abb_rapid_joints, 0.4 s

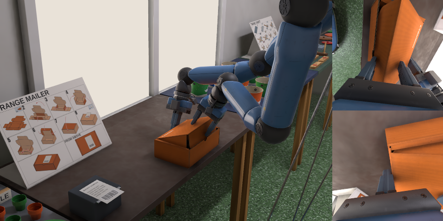R joints -9 36 44 25 -77 -88, 621 -37 823, -1 42 -91, -100 -2 0, 0. L joints -38 5 99 -17 -83 -52, 482 -21 872, 45 1 -89, 89 1 45, 61. Torso joints 726. Base. Camera -215 1233 1513, 53 -76 -37, -82 -57 1
T_ROB_R: MoveAbsJ [-8.9,36.1,43.7,25.4,-77.5,-87.6], vmax, fine, tool0;
T_ROB_R: g_MoveTo 0.0;
T_ROB_L: MoveAbsJ [-38.3,5.0,98.8,-16.6,-82.9,-51.7], vmax, fine, tool0;
T_ROB_L: g_MoveTo 61.0;
Set_torso [726.3];
Set_base [0.0,0.0,0.0];

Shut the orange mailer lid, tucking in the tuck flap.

T_ROB_R: MoveAbsJ [-8.9,35.8,43.8,25.3,-77.5,-87.5], vmax, fine, tool0;
T_ROB_L: MoveAbsJ [-39.6,3.0,97.5,-17.3,-79.9,-49.3], vmax, fine, tool0;
T_ROB_L: g_MoveTo 85.7;
Set_base [-0.1,0.0,0.0];
